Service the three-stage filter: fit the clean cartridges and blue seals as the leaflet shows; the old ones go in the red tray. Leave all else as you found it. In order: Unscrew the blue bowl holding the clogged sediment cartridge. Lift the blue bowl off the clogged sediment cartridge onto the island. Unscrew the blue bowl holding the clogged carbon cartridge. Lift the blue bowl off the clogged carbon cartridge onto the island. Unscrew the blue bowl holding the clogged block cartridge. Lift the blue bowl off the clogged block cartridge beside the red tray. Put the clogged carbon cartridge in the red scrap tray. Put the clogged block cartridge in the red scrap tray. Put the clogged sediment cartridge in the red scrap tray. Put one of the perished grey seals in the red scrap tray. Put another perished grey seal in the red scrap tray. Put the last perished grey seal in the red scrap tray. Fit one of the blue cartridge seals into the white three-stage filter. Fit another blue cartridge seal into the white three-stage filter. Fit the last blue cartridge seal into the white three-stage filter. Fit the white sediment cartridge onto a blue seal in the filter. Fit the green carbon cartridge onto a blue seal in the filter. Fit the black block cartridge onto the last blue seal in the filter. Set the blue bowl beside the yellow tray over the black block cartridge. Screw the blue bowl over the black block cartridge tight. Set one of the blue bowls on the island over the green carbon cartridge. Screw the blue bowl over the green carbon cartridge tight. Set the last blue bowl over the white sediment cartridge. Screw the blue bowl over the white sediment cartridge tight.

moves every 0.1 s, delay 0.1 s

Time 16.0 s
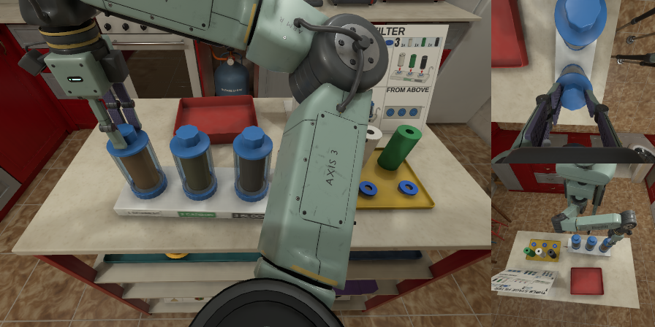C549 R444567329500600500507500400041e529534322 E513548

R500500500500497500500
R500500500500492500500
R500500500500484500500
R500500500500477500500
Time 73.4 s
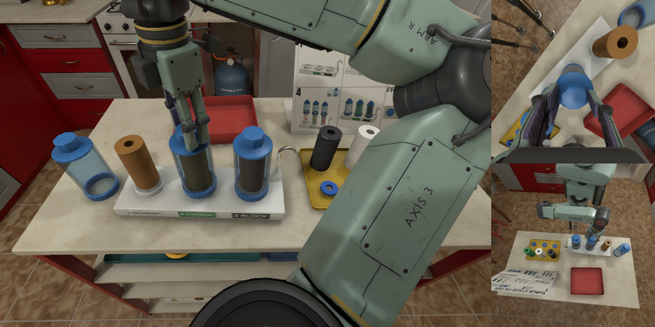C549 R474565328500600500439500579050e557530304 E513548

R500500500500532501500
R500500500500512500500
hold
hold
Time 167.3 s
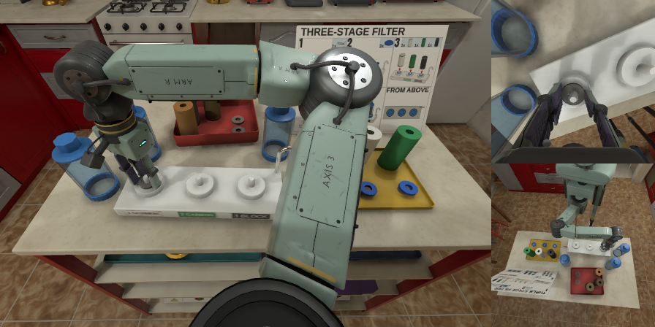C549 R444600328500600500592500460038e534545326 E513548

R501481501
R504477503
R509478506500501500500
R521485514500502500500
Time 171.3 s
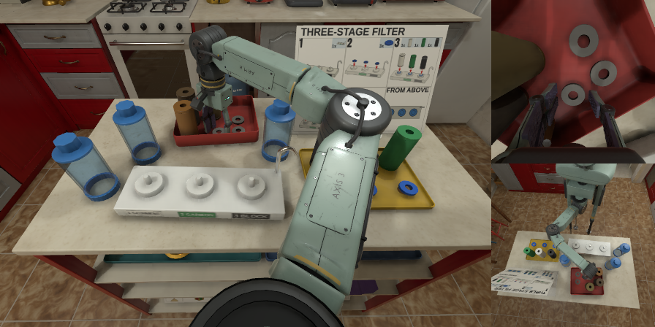C549 R478612386500600500584500446054e545560326 E513548

R500484500
R501475498
R503471496
R509468491
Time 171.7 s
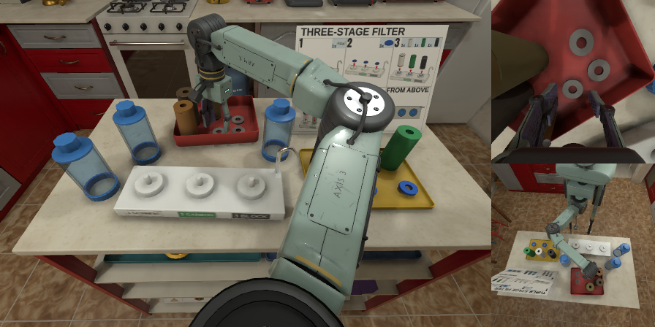C549 R479605386500600500584500446054e544558325 E513548

R515468483
R521468476
R525467471
R527466469
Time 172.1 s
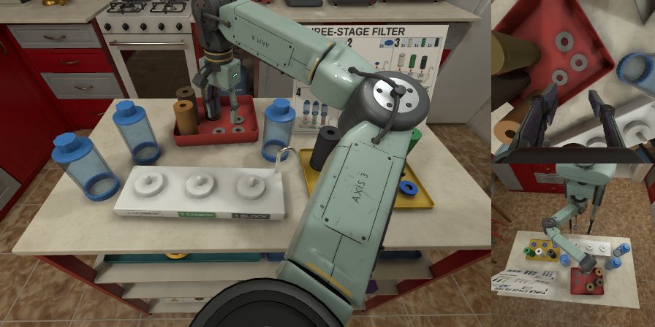C549 R486591378500600500584500446054e550551320 E513548

R528467469
R530469468
R531473467
R534478465
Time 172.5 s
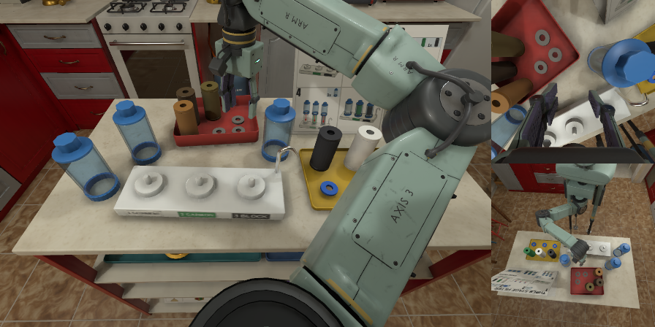C549 R498577364500600501584500446054e561544309 E513548

R536487465
R539495464
R540501464e529498453
R541504465e527494447
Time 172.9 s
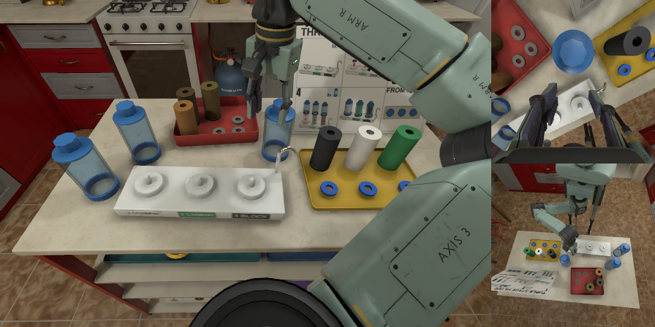C549 R514572349500600501584501446054e574544294 E513548

R542504467e524502451
R544506469e521504449
R547510473e517503448
R544516480e514508455
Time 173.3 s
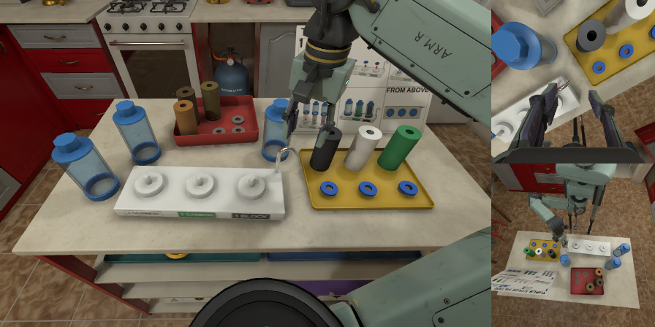C549 R533575336500600500584500446054e585544272 E513548

R540527487e509506460
R533538493e508511470
R524542497e508518482
R514540500
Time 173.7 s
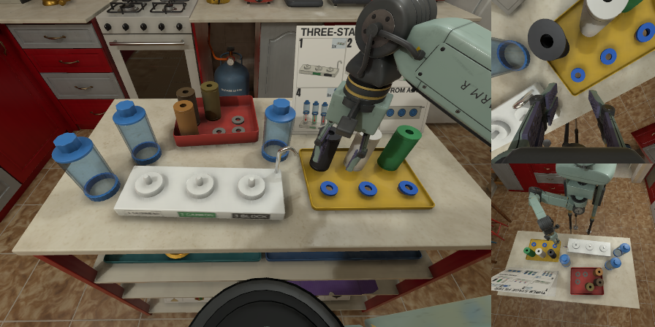C549 R547585331500600500584500446054e590547255 E513548

R508532501
R504523501
R501515501
R500508500
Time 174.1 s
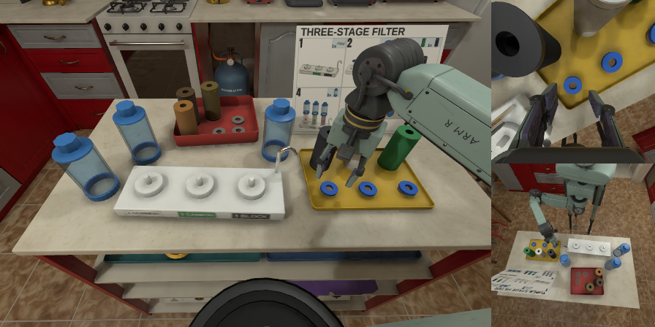C549 R552600331500600500584500446054e592555253 E513548

hold
hold
hold
R500506501
R499513501
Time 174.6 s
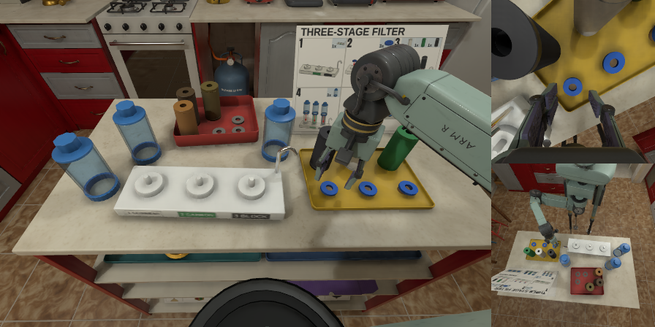C549 R552601331500600500584500446054e593556253 E513548

R499516500
R500514500
R500512500
R500509500
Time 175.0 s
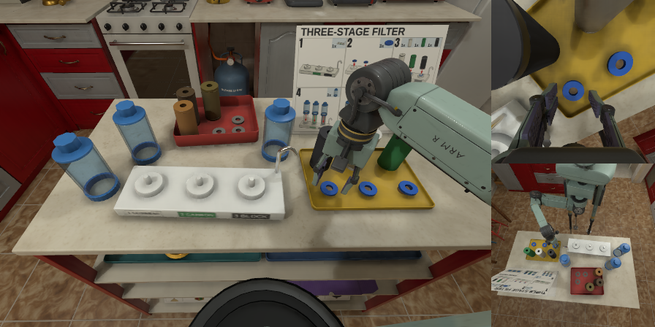C549 R552607332500600500584500446054e593559253 E513548

R500506500
hold
hold
hold
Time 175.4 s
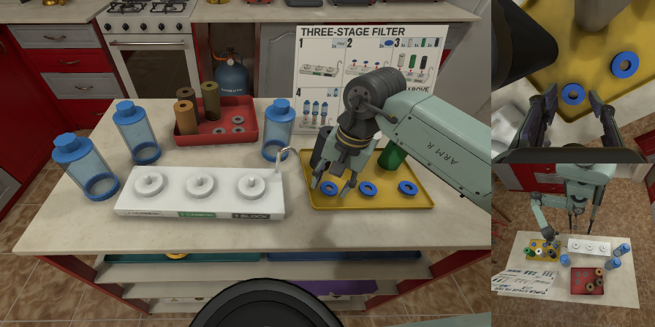C549 R552610332500600500584500446054e594560253 E513548

R500500500500500500481
hold
hold
hold
hold
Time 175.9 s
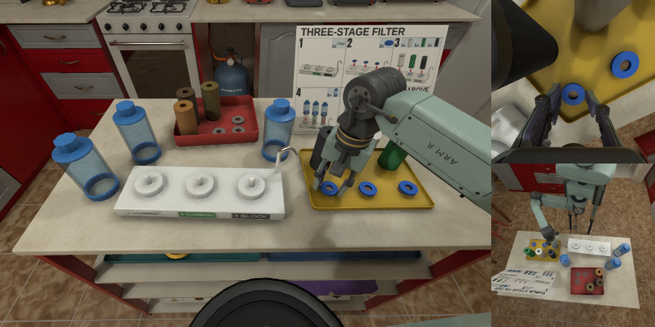C549 R552610332500600500584500446043e594560253 E513548

hold
hold
hold
R499495498
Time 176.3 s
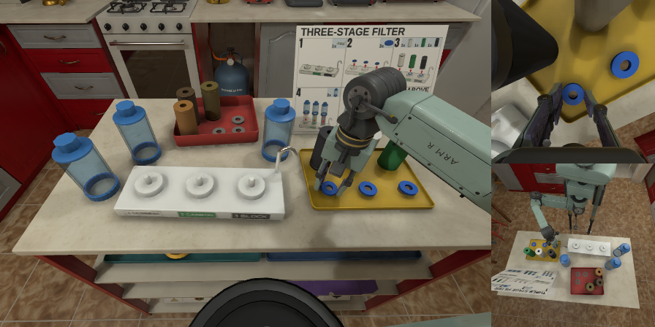C549 R552610332500600500584500446038e594560253 E513548

R498486495500500500497
R491480487
R481478475
R471481469
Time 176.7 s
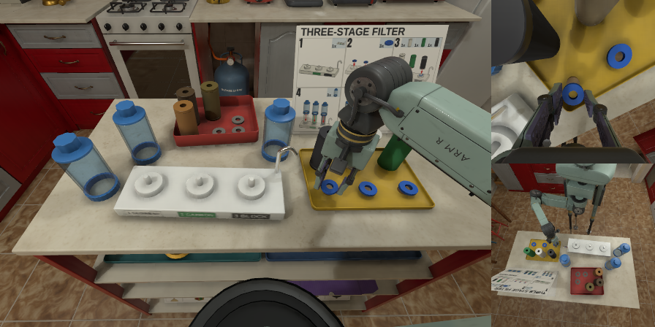C549 R549604327500600500584500446037e593558251 E513548

R462484470
R455487476e495481503
R451488483
R449489489
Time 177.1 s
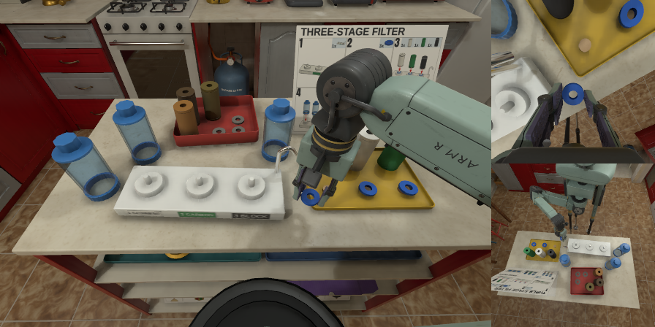C549 R532597316501600500584500446037e592551248 E513548

R446490494
R446491499500500501500e486481545
R446491502e484490555
R445492505e480498565
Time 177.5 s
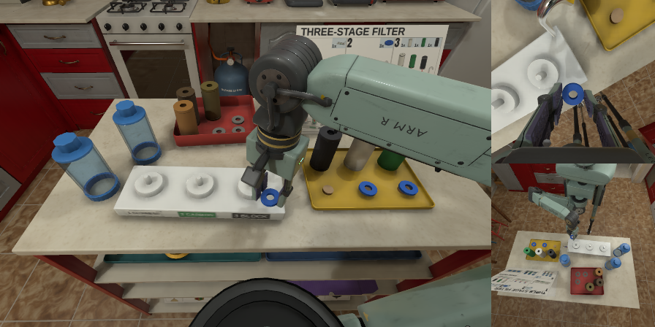C549 R513593313501600500584499446037e586541262 E513548

R446495508e475502567
R447496510e469502564
R445496511e463505564
R447497512e459502555
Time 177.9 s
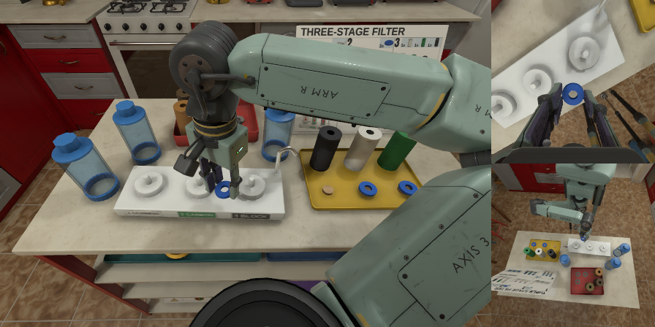C549 R487590316501600500584499446037e575540290 E513548

R447498514e455505552
R446497515e452501545
R448498516
R451498516e454501531
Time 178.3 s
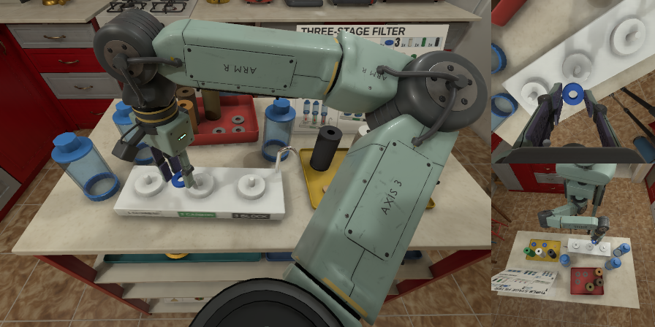C549 R464589322501600500584499446037e555541312 E513548

R454500516e456510530
R462504513e464509522
R475506509
R487505505
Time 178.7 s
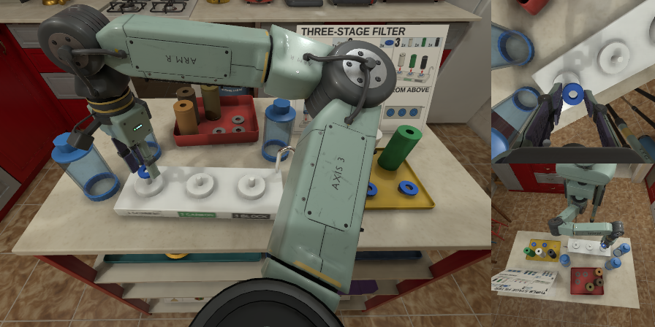C549 R446590327501600500584499446037e536542324 E513548

R495503503
hold
hold
R500500500
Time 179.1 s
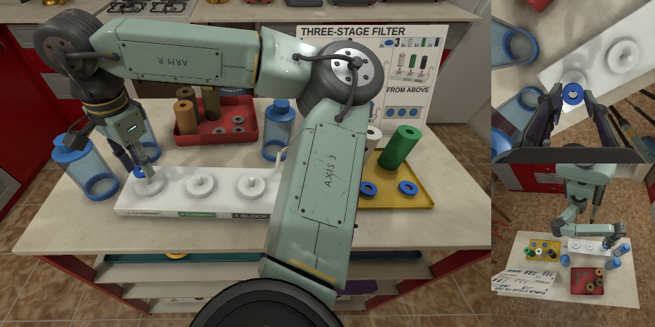C549 R444591329500600500584500446037e533543325 E513548

R499503500
R499508499
R500512499
R500512500
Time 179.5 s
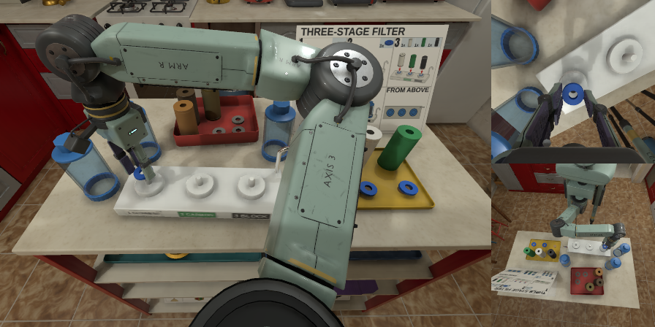C549 R443593328500600500584500446037e533543325 E513548

R500512500
R500511500
R500510500
R500510500
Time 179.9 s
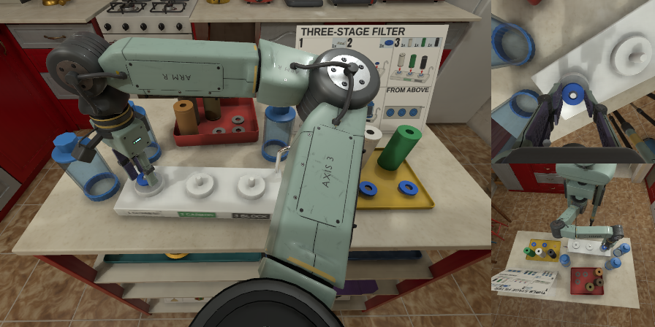C549 R443598328500600500584500446038e533546326 E513548

R500507500500500500505
R500503500
hold
hold
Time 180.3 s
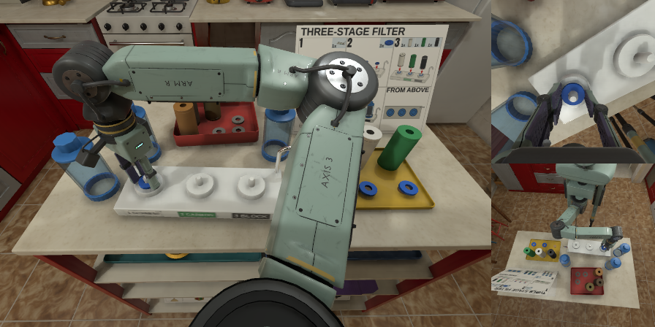C549 R443600328500600500584500446039e533547327 E513548

hold
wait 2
R500500500500500500514
hold
hold
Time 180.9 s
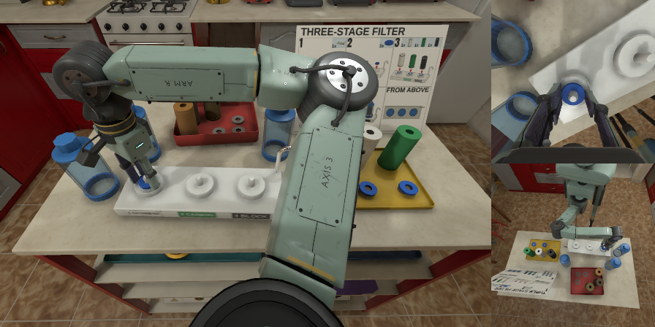C549 R443600328500600500584500446040e534547327 E513548

hold
hold
hold
R500495500
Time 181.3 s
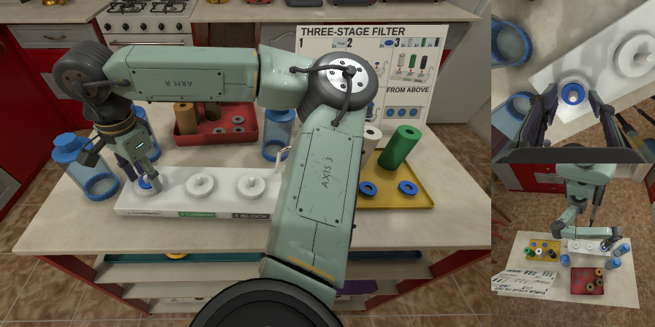C549 R443600328500600500584500446054e534547327 E513548

R500485500
R502479500
R504480500
R511484500
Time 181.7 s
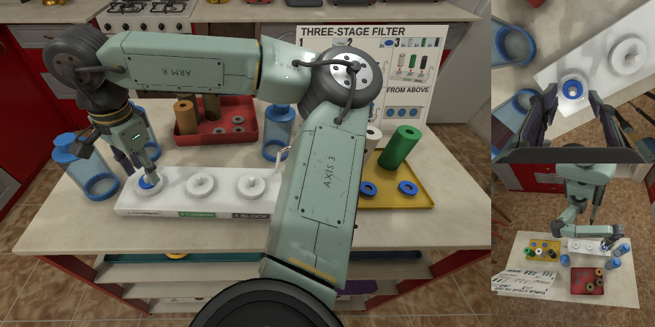C549 R444594328500600500584500446054e534545326 E513548

R523489500
R535492500
R545492501
R550491501
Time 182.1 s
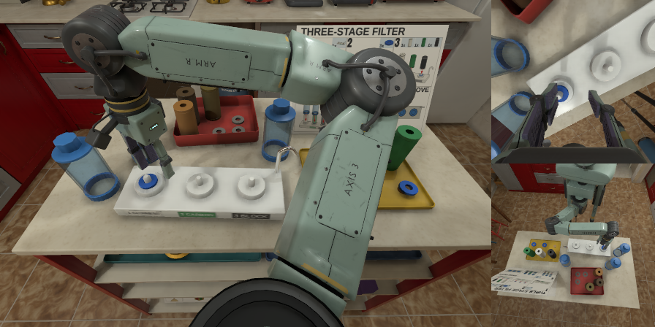C549 R455589329500600501584501446054e542544322 E513548

R552490501
R553490501
R553490501e540500464
R554490501e538494458
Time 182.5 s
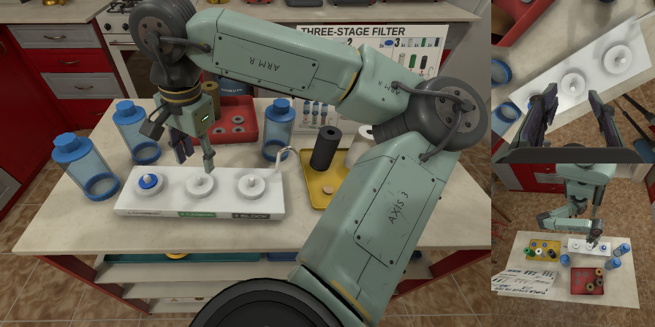C549 R478585329499600501584501446054e561548311 E513548

R553490500e534497458
R552491500e529495456
R552491501e526496455
R552491501e522493453
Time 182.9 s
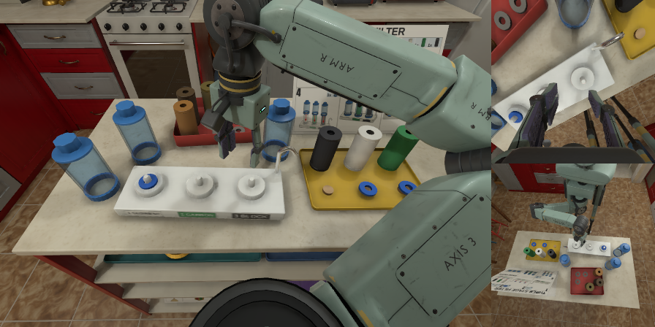C549 R500581330499600500584501446054e576547292 E513548

R554492501e519498457
R554493501e515498458
R553496501e512498459
R553499500e509495459
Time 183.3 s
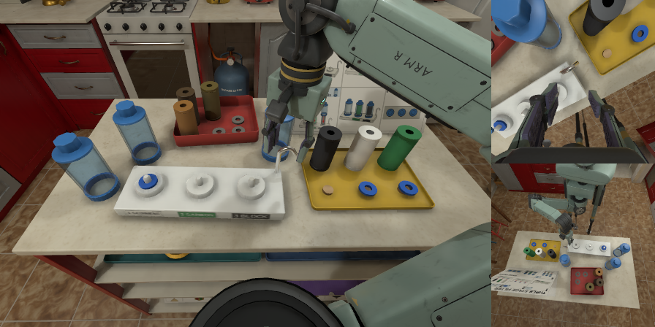C549 R523577330499600500584501446054e585545274 E513548

R553503501e507497462
R553509501e507504468
R552515501e504502469
R550520501e504505473
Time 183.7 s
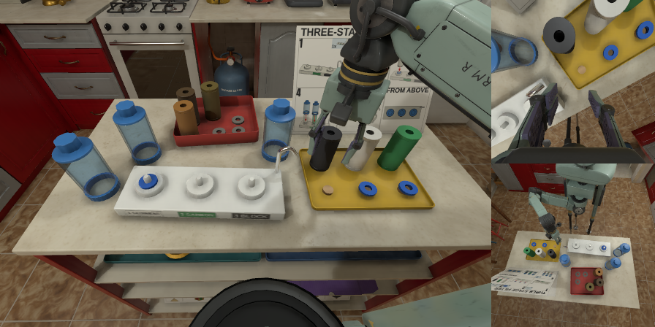C549 R546580331499600500584501446054e589546258 E513548

R548524500e506514478
R545526501e506517484
R543528501e502506483
R535527501e500501486
